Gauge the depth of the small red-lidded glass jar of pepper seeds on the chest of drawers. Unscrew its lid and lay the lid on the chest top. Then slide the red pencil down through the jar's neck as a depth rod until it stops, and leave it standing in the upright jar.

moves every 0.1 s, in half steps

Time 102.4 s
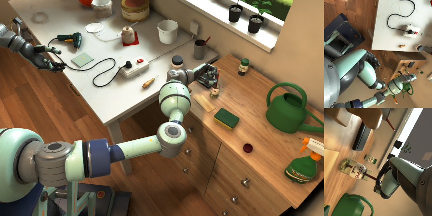C552 R557693443594519471530498595000t518537606i519554607m507543567r490541559e499671350 L395651433599509488509400499052t515487624i523420625m506420626r490460566e273637414

hold
hold
hold
hold
hold
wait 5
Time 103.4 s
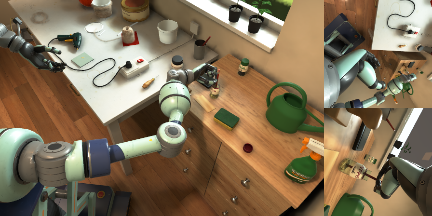C552 R557693443594519471530498595000t518537606i519554607m507543567r490541559e499671350 L395651433599509488509400499052t515487624i523420625m506420626r490460566e273637414

hold
hold
hold
hold
hold
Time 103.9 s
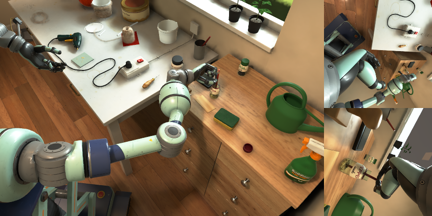C552 R557693443594519471530498595000t518537606i519554607m507543567r490541559e499671350 L395651433599509488509400499052t515487624i523420625m506420626r490460566e273637414

hold
hold
hold
hold
hold
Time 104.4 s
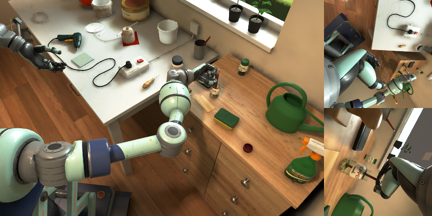C552 R557693443594519471530498595000t518537606i519554607m507543567r490541559e499671350 L395651433599509488509400499052t515487624i523420625m506420626r490460566e273637414

hold
hold
hold
hold
hold
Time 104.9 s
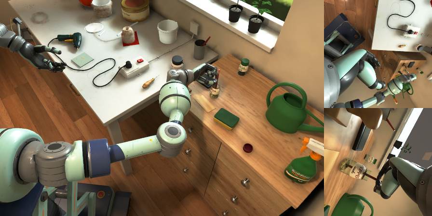C552 R557693443594519471530498595000t518537606i519554607m507543567r490541559e499671350 L395651433599509488509400499052t515487624i523420625m506420626r490460566e273637414

hold
hold
hold
hold
hold
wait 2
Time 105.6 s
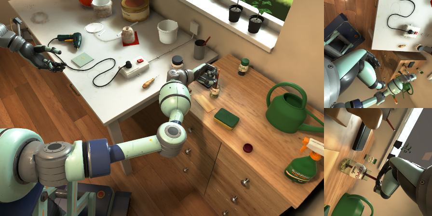C552 R557693443594519471530498595000t518537606i519554607m507543567r490541559e499671350 L395651433599509488509400499052t515487624i523420625m506420626r490460566e273637414

hold
hold
hold
hold
hold
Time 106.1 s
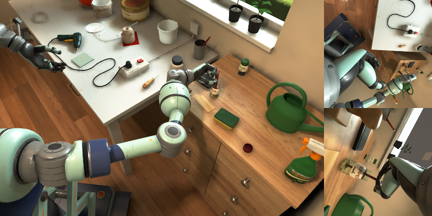C552 R557693443594519471530498595000t518537606i519554607m507543567r490541559e499671350 L395651433599509488509400499052t515487624i523420625m506420626r490460566e273637414

hold
hold
hold
hold
hold
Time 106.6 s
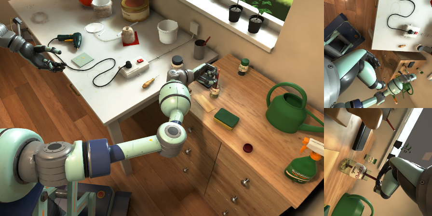C552 R557693443594519471530498595000t518537606i519554607m507543567r490541559e499671350 L395651433599509488509400499052t515487624i523420625m506420626r490460566e273637414

hold
hold
hold
hold
hold
hold
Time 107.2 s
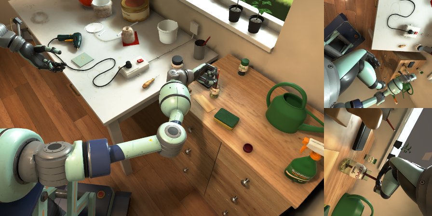C552 R557693443594519471530498595000t518537606i519554607m507543567r490541559e499671350 L395651433599509488509400499052t515487624i523420625m506420626r490460566e273637414

hold
hold
hold
hold
hold
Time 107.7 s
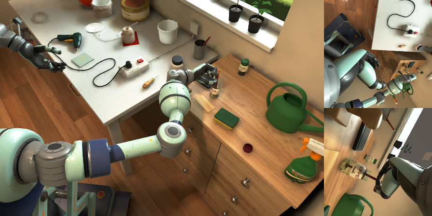C552 R557693443594519471530498595000t518537606i519554607m507543567r490541559e499671350 L395651433599509488509400499052t515487624i523420625m506420626r490460566e273637414

hold
hold
hold
hold
Ri500499499
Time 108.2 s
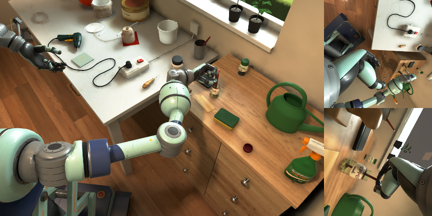C552 R557693443594519471530498595000t518537606i519554607m507543567r490541559e499671350 L395651433599509488509400499052t515487624i523420625m506420626r490460566e273637414

Rt500500499i500499500
Rt500499500i500501500
hold
Rt500498501i500502500
Rt500497500i499504500m500500501r500500501
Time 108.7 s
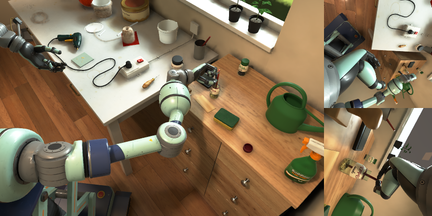C552 R557693443594519471530498595000t517535606i519555607m507543567r490541559e499671350 L395651433599509488509400499052t515487624i523420625m506420626r490460566e273637414

Rt500494501i499508500m500500502r500499504
Rt500491500i499510500m500501504r500499505
Rt499490501i498512500
Rt499489500i498512500m500500504r500500503
Rt498489501i498512500m500499503
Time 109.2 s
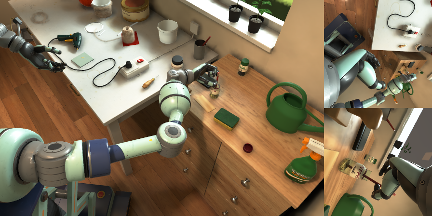C552 R557693443594519471530498595020t517522606i517571607m507544572r490540565e499671350 L395651433599509488509400499052t515487624i523420625m506420626r490460566e273637414

Rt498492501i499508500
Rt499496500
hold
R488496502
R469492506t501500500
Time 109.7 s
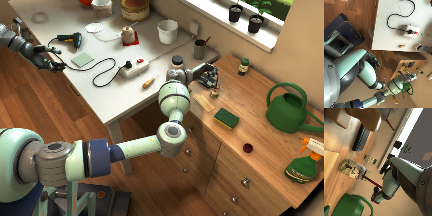C552 R555693443594519471530498595029t515516607i516577607m507543574r490540566e499671350 L395651433599509488509400499052t515487624i523420625m506420626r490460566e273637414

R445484514e485502536
R426472520
R418460523
R418454523
R426454522
